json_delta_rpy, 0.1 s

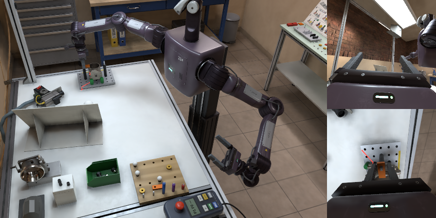R 365 -716 135, 0 0 -100, -30 -95 0, 32. L 250 443 319, 45 -69 57, -84 -55 0, 110. Base. Camera 958 1021 1282, -45 -61 -65, -82 57 3

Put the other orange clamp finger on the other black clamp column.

{"right": {"position": {"x": 0.1, "y": 0.5, "z": 0.0}}}
